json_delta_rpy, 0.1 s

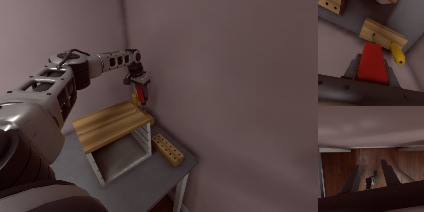R 367 -242 1090, 30 0 -95, 0 -100 0, 45. L 555 529 993, 21 -1 -98, -1 100 -1, 42. Base. Head 39 35. Camera 108 54 1361, 64 51 -57, 63 -78 0

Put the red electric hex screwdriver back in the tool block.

{"left": {"position": {"x": -1.2, "y": 0.2, "z": 0.0}, "grip": 0.29}}
